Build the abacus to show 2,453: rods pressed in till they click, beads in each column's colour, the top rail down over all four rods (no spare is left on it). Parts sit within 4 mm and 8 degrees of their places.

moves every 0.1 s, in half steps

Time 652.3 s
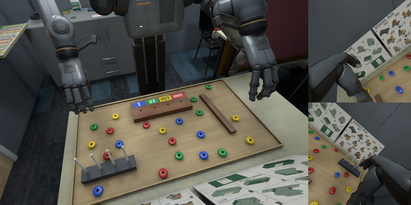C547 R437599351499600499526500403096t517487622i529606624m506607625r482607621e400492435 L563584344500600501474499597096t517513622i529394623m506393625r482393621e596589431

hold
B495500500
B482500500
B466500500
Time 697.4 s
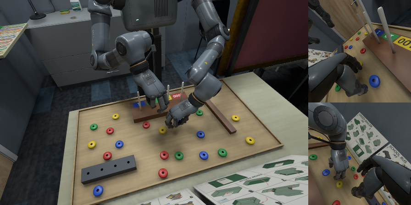C547 R499613350498600503565504424047t517515624i526578625m506579624r487540567e431609425 L520650360501600499597499523047t517485624i526422625m506421624r487459567e575594445

R561532412495466497500 L514502534500530500500
R558546415495468497500 L513502530500526500500
R557560421495470497500 L508504525502522499500
R550580430497472497500 L506508516502514499500
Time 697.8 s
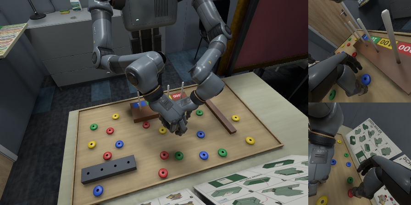C547 R511623332499600500581501442047t517515624i526578625m506579624r487540567e439600414 L522651366501600499600499504047t517485624i526422625m506421624r487459567e577593446

R544596439497476497500 L502512507500506500500
R532612454497484497500 L501510504
R519616472496490499500 L500502502
R509594488496494499500
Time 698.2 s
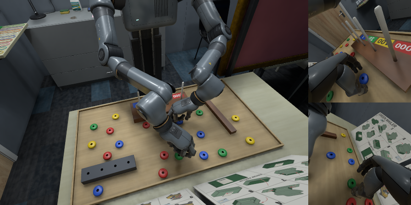C547 R518646323499600500587500451047t517515624i526578625m506579624r487540567e449594409 L523652366501600499600499503047t517485624i526422625m506421624r487459567e577594447

R503562497e507494498
R498532500e495496497
R496512499
hold
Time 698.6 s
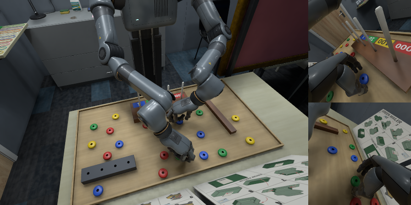C547 R518652322500600499588499452047t517515624i526578625m506579624r487540567e450592408 L522652366501600499600499503047t517485624i526422625m506421624r487459567e577594447

hold
R500510500500500502500t500504500i500497500m500497500 L500510500502500500500t500497500i500503500m500503500
R500520498t500506500i499495500m500495500 L500520500504500501500t500495500i500505500m500505500
R500520498i499495500 L500522500t500495500
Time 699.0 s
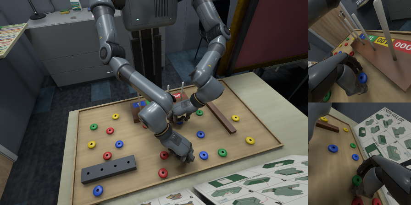C547 R518655322499600498588500452040t517519624i526575625m506575624r487540567e452592408 L522655366501600501600499503041t517482624i526425625m506425624r487459567e576594446

R500516498t500505500i499494500m500495500 L500516498t500495500i500505500m500505500
Rt500504500i499494500m500495500 L500508500t500496500i500505500m500505500
Rt500504500i499494500m500495500 Lt500496500m500505500
Rt500505500i499494500m500495500 L500504500t500495500i500505500m500505500
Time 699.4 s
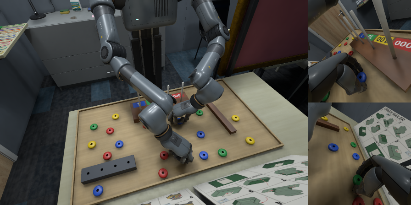C547 R518655322499600498588500452032t516521624i526570625m506570624r487540567e453592408 L522656366501600501600499503033t517479624i526429625m506430624r487459567e575594446

Rt501501500i500498500m500495500 Lt500495500i500505500m500505500
R500506500m500498500 Lt500499500i500505500m500500501
Rt501506499i500495499 Li500503500m500499500
Rt501511498i499493499m500498499r500500497 Lt500493499m500502499
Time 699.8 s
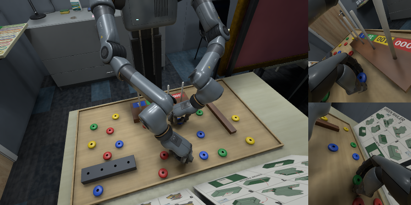C547 R518655322499600498588500452031t516521624i525569625m506568625r487540567e453591408 L522656366500600501600500503032t517480624i525432625m506431625r487459567e575594446

Rt501515497i499492498m500496498 Lt501488498i500504499m500505498r500500497
Rt501514497m500495498r500500497 Lt501484497i500506498m500506498
Ri499491498m500494498r500500497 Lm500506498r500500497
Rr500500497 Li499507498m500507498r500500497
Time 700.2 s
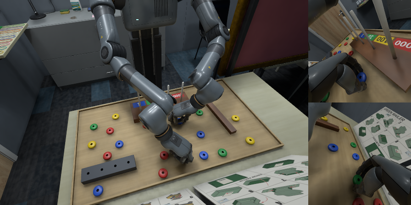C547 R518655322499600498588500452029t516523624i525568625m506568624r487540563e453592408 L522656366500600501600500503029t517477624i525432625m506432624r487459564e575594446

Rr500500497 Lr500500497
R498502501
R498486501r500500497 Lr500500497
R498464501501502502500
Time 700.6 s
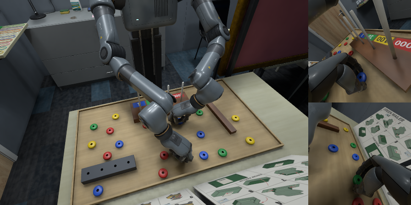C547 R518653323499600498588500452029t516523624i525568625m506568624r487540559e452592408 L522656366501600501600499503029t517477624i525432625m506433624r487459560e575594446

R496432509502504500500
R493408521500506500500r500501498 Lr500499498
R485400535500510500500
R479402551502516500500
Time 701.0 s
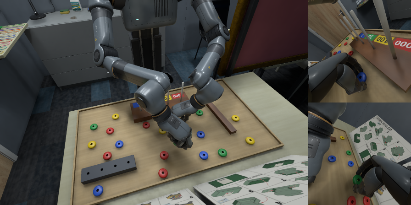C547 R515634329499600498584500446029t516523624i525568625m506568624r487541557e443596410 L522656366501600501600499503029t517477624i525432625m506433625r487458558e575594446

R474414566502520500500r500502499 Lr500499499
R471428577502522500500
R467444585502526500500
R464456588502528500500
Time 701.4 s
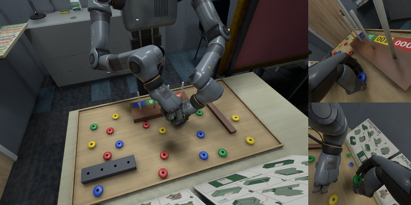C547 R509619346499600499573500432029t516523624i525568625m506568624r486543556e433604418 L522656366501600501600499503029t517477624i525432625m506433625r487458557e575594446

R465466592502528500500
R464474594501528502500
R462482596503528503500
R462490596504528501500
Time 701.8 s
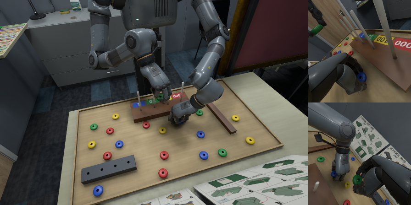C547 R502614364499600499559500419028t516523624i525568625m506568624r486543556e427611430 L522656366501600501600499503029t517477624i525432625m506433625r487458557e575594446

R465494590502528500500
R470496581502526500500
R477500560503518503500
R486502540503512503500
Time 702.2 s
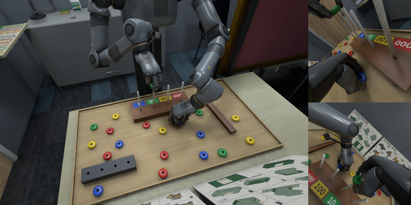C547 R495613382498600500542501409028t516523624i525568625m506568624r486543556e423616442 L522656366501600501600499503029t517477624i525432625m506433625r486458557e575594446

R493502519
R499502506
hold
hold
hold
